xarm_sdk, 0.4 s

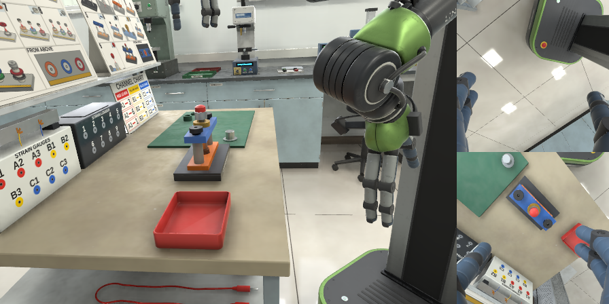R 537 -323 1144, 0 1 -100, -18 98 1, 100, tips 0 -59 145, 12 58 146, -12 58 146. L 417 110 868, -30 8 -95, -94 -19 28, 126, tips 0 75 145, 12 -74 147, -12 -74 147. Base. Camera 884 342 1114, -50 -79 -36, -83 55 -5
right.set_servo_cartesian([537.4, -322.6, 1143.9, 179.7, 0.2, -169.9])
right.set_gripper_position(674)
right.move_thumb(0.0, -59.2, 145.3)
right.move_index(11.5, 57.8, 146.4)
right.move_middle(-11.5, 57.8, 146.4)
left.set_servo_cartesian([417.0, 110.5, 868.2, 163.7, 7.4, -80.6])
left.set_gripper_position(850)
left.move_thumb(0.0, 75.2, 145.4)
left.move_index(11.5, -74.1, 146.5)
left.move_middle(-11.5, -74.1, 146.5)
base.move(0.0, 0.0, 0.0)

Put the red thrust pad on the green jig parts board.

right.set_servo_cartesian([539.0, -315.2, 1145.2, 180.1, 0.0, -169.9])
right.set_gripper_position(678)
right.move_thumb(0.0, -59.4, 145.2)
right.move_index(11.5, 57.6, 146.4)
right.move_middle(-11.5, 57.6, 146.4)
left.set_servo_cartesian([418.5, 116.4, 866.7, 163.6, 7.1, -80.6])
base.move(0.7, 1.2, 0.0)
